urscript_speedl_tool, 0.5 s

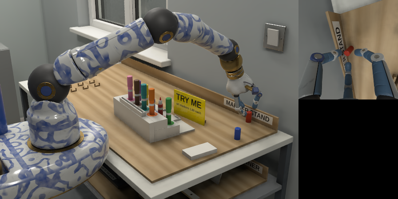R 345 541 1273, 37 91 20, -93 35 13, 37, tips 0 -26 146, 23 13 147, -23 14 146. Base. Camera 612, -1 37 93, 100 2 0

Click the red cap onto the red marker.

speedl(in_tool([0.006, 0.015, 0.020, 0.00, 0.00, 0.01]), a=5)
rq_move(206)
set_thumb([0.000, 0.005, -0.001])
set_index([-0.008, -0.004, -0.002])
set_middle([0.006, -0.004, -0.002])
set_base([0.000, 0.000, 0.000])
